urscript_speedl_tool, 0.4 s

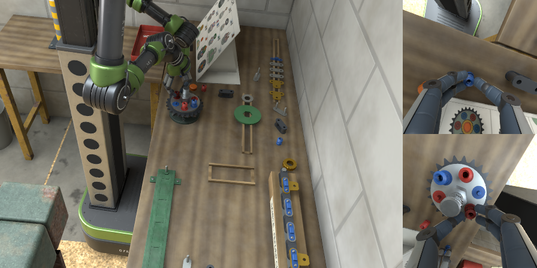R -14 975 1152, 0 100 0, -90 0 -44, 18, tips 0 -18 145, 12 17 147, -12 17 147. L -3 1044 1370, 0 100 1, -18 -1 98, 10, tips 0 15 145, 12 -12 147, -12 -13 147. Base. Camera 1894, 6 72 69, 100 -8 0

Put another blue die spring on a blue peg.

speedl(in_tool([0.031, -0.027, -0.139, 0.03, 0.02, 0.13]), a=5) # right
rq_move(218) # right
set_thumb([0.000, 0.000, 0.000]) # right
set_index([0.000, 0.000, 0.000]) # right
set_middle([0.000, 0.000, 0.000]) # right
speedl(in_tool([0.001, -0.048, -0.099, 0.00, 0.00, 0.56]), a=5) # left
rq_move(255) # left
set_thumb([0.000, 0.001, 0.003]) # left
set_index([0.000, 0.003, 0.001]) # left
set_middle([0.000, 0.000, 0.002]) # left
set_base([0.000, 0.000, 0.000])
